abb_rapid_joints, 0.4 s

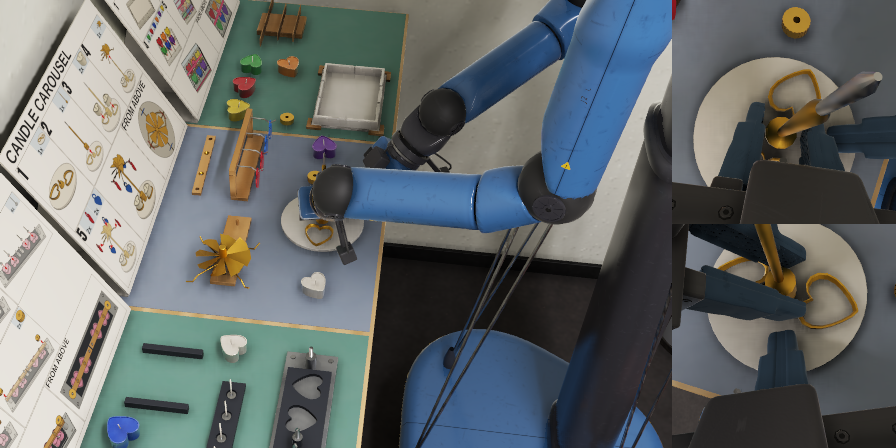R joints -40 -18 90 -17 -36 26, 369 -23 846, 57 25 -78, 41 -91 0, 0. L joints -15 -3 77 41 -59 -77, 421 -7 853, 16 -62 -77, -97 -26 0, 31. Torso joints 845. Base. Camera 296 1131 1954, 6 -71 -70, -99 -12 3
T_ROB_R: MoveAbsJ [-39.8,-18.3,90.5,-16.9,-35.8,26.0], vmax, fine, tool0;
T_ROB_R: g_MoveTo 0.0;
T_ROB_L: MoveAbsJ [-15.4,-2.6,76.9,40.6,-58.9,-76.7], vmax, fine, tool0;
T_ROB_L: g_MoveTo 31.2;
Set_torso [845.1];
Set_base [0.0,0.0,0.0];

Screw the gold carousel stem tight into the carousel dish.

T_ROB_R: MoveAbsJ [-39.7,-18.2,89.9,-16.8,-35.7,25.9], vmax, fine, tool0;
T_ROB_L: MoveAbsJ [-15.2,-2.3,76.6,40.7,-59.6,-77.6], vmax, fine, tool0;
T_ROB_L: g_MoveTo 0.3;
Set_base [-0.1,0.1,0.0];
